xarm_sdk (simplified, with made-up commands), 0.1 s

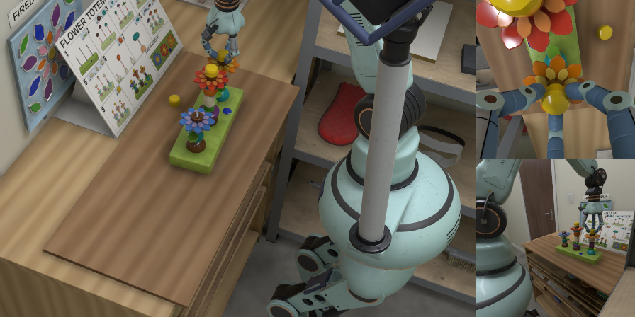R 436 -103 201, -1 0 -100, 85 -52 0, 26, tips 0 -22 146, 18 10 146, -18 11 146. Base. Camera -184 1171 1378, 26 -62 -74, -88 -47 8
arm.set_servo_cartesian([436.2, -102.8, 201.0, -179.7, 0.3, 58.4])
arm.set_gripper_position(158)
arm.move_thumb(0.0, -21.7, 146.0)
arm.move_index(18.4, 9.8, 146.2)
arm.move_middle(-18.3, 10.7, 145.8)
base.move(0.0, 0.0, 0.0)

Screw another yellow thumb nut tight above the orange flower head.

arm.set_servo_cartesian([436.3, -103.0, 202.2, -179.7, 0.2, 28.3])
arm.set_gripper_position(70)
arm.move_thumb(0.0, -17.2, 144.3)
arm.move_index(10.8, 7.3, 142.8)
arm.move_middle(-12.8, 6.7, 143.2)
